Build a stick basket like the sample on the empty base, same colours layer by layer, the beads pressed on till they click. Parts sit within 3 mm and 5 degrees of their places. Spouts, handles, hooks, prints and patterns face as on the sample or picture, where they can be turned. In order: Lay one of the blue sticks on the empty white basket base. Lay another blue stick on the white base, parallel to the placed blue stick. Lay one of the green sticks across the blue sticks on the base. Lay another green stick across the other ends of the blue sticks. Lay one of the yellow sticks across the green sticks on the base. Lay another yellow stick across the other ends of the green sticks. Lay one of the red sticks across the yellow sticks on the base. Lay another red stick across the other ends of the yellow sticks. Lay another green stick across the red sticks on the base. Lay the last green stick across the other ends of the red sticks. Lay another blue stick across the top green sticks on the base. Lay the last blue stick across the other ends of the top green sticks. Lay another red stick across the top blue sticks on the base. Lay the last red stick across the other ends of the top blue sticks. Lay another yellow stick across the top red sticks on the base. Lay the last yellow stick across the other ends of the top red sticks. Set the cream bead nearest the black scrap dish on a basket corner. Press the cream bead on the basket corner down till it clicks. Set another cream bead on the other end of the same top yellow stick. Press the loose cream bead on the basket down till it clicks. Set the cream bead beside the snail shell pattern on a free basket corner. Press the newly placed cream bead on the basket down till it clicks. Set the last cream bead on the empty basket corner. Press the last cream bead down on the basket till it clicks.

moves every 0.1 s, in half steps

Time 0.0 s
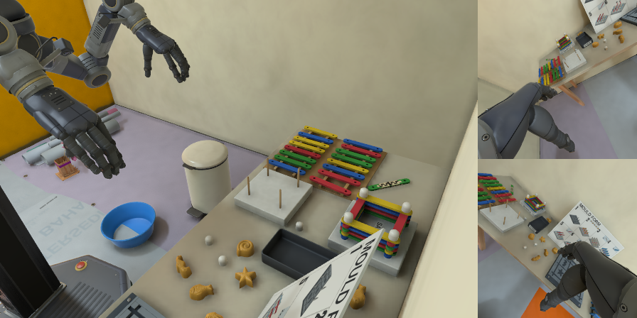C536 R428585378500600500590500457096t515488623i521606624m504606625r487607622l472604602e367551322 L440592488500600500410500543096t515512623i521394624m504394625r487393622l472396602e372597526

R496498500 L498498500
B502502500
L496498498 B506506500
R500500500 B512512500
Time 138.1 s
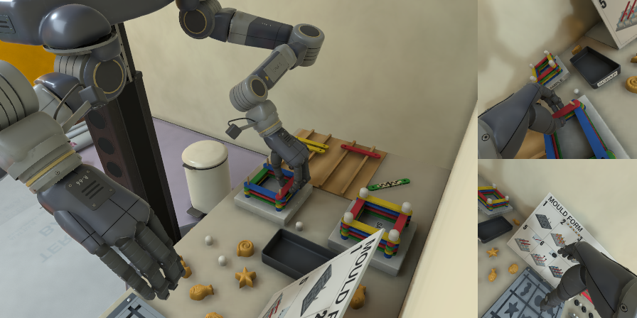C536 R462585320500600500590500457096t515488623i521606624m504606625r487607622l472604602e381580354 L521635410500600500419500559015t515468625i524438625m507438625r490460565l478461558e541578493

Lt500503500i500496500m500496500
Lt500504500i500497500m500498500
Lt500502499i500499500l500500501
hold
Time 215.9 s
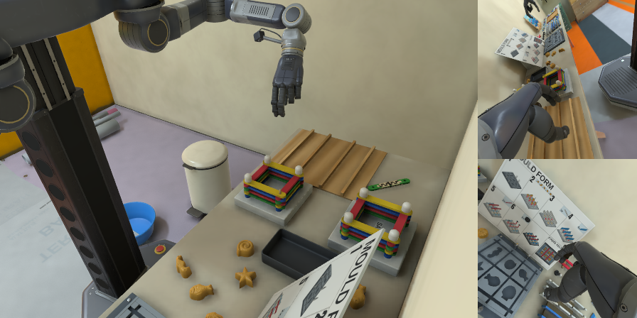C536 R428593282500600501588501452059t515509624i523581626m506584625r490540566l478539559e350584328 L524613470500600500532500595052t515487624i524419626m506420625r490459566l479461559e477558543

R504532446498508500500t500511500i500489500m500488500e510504495
R502532446498508500500t500510500i500488500m500488500
R502532446498508500500t500509500i500494500m500489500
R504532446500508498500t500509500i500495500m500495500
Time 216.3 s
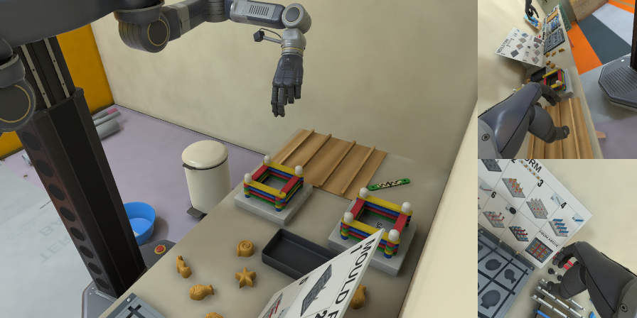C536 R429601270500600500585501447034t515521625i523570626m506570625r490540566l478539559e353585327 L523613470500600500532500595052t515487624i524419626m506420625r490459566l479461559e477558543

R504532446500510498500t500503500m500496500
R504532446498510500500t500504500
R504532446498510500500t500503499i500497499m500497499
R504532446500510500500t500502500i500499500m500499500e523496488
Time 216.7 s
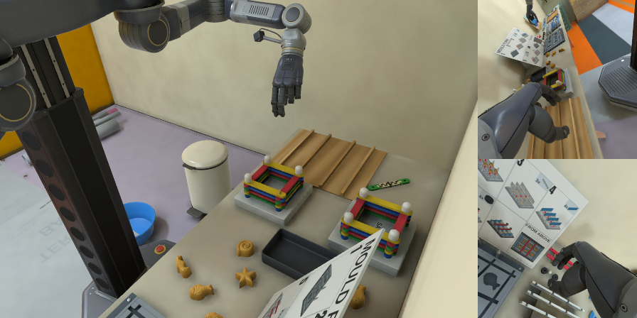C536 R430608258500600501580500441026t515526624i523567625m506567625r490540566l478539559e358586324 L523613470500600500532500595052t515487624i524419626m506420625r490459566l479461559e477558543

R504532446500508500500e523490486
R504532448498508500500
R502538452498508500500
R501542456498508500500
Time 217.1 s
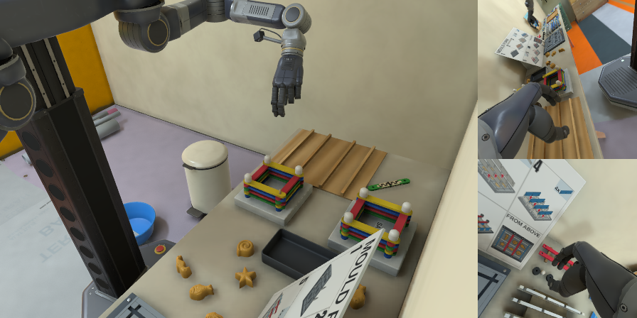C536 R431617246500600501577501436026t515526625i523567626m506567625r490540566l478539559e364584321 L523613470500600500532500595052t515487624i524419626m506420625r490459566l479461559e477558543

R503548462498506500500
R502554470498504500500
R502552480500504500500
R499546488
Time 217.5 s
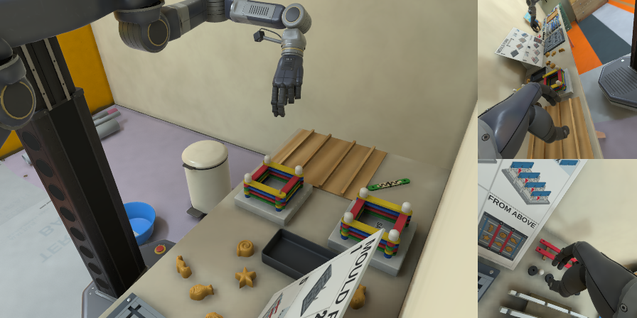C536 R431628240500600501575501433026t515526625i523567626m506567625r490540566l478539559e370587320 L523613470500600500532500595052t515487624i524419626m506420625r490459566l479461559e477558543

R500540494
R498536498
R498532500
R500528502
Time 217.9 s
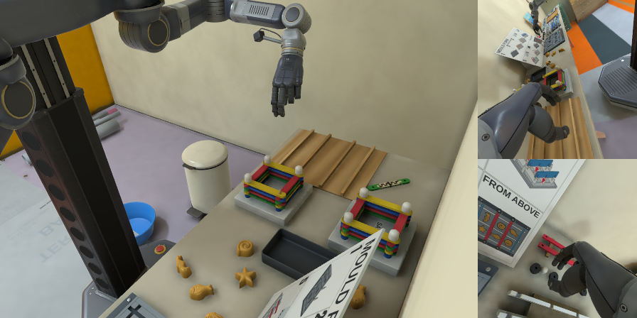C536 R431636239500600501575501433026t515526625i523567626m506567625r490540566l478539559e372590321 L523613470500600500532500595052t515487624i524419626m506420625r490459566l479461559e477558543

R500518502
hold
hold
hold
R510512499
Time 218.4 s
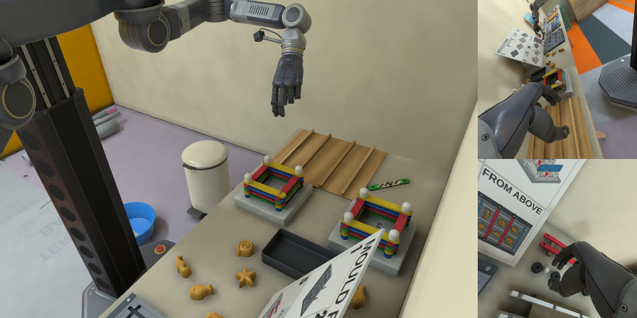C536 R431638239500600500575501433026t515526625i523567626m506567625r490540566l478539559e373591322 L523613470500600500532500595052t515487624i524419626m506420625r490459566l479461559e477558543

R521528494e523496494
R520540496
R510542497498502500500
R504534500
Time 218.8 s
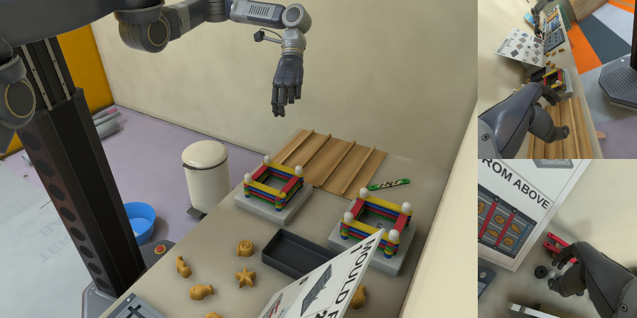C536 R435646238500600500574500433026t515526625i523567626m506567625r490540566l478539559e377592321 L524613470500600500532500595052t515487624i524419626m506420625r490459566l479461559e477558543

R498522500
hold
hold
R500498502
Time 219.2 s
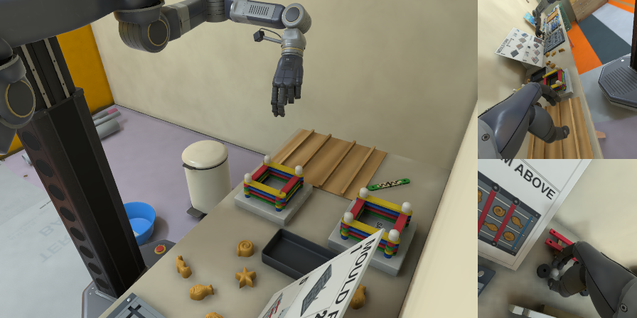C536 R435649238500600500574500433026t515526625i523567626m506567625r490540566l478539559e378593321 L523613470500600500532500595052t515487624i524419626m506420625r490459566l479461559e477558543

hold
Rt500505500i500495500m500496500
Ri500494500m500495500
Rt500506500i500494500m500495500
Rt500505500i500494500m500495500
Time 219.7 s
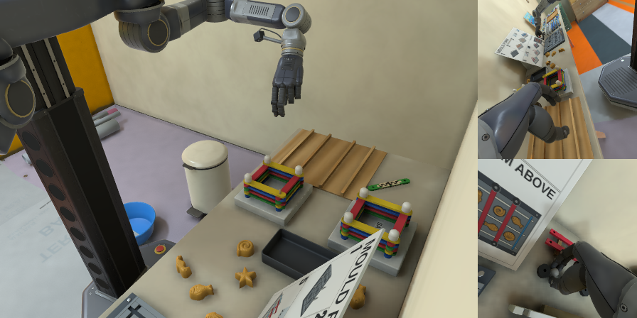C536 R435649238500600500574500433015t515531625i524561626m506562626r490540566l478539559e378593321 L523613470500600500532500595052t515487624i524419626m506420625r490459566l479461559e477558543

Rt500505500i500494500m500495500
Rt500500499i500499500m500495500
Ri500499499m500494500
Rt500503499i500496498m500499499
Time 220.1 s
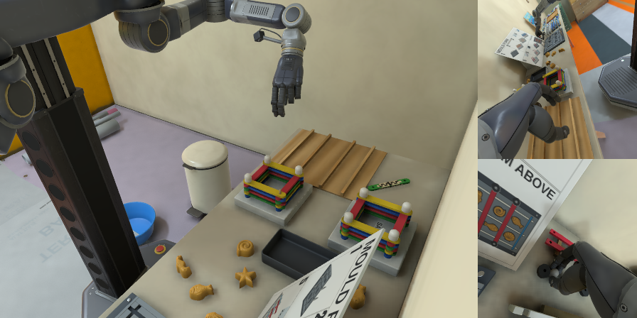C536 R435649238500600500574500433012t515531624i524559626m506556626r490540566l478539559e378593321 L523613470500600500532500595052t515487624i524419626m506420625r490459566l479461559e477558543

R500494502t500505500i500495499r500500499
R500474504l501500499
R497448508i499497500r500500498
R496424522
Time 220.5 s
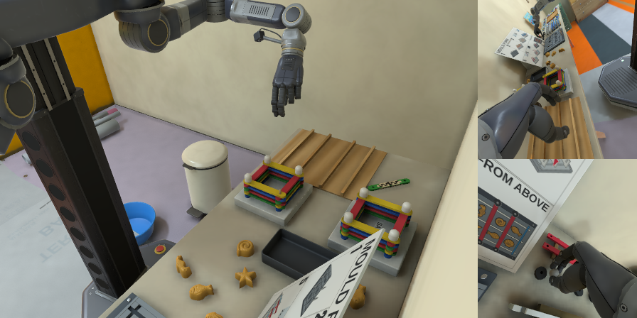C536 R435642239500600500574500433011t515532625i524558626m506558625r490540565l479539559e376592321 L524613470500600500532500595052t515487624i524419626m506420625r490459566l479461559e477558543

R495410542t501504499e452486504
R495416564e445492512
R498428580e448502518
R507446591e458510521
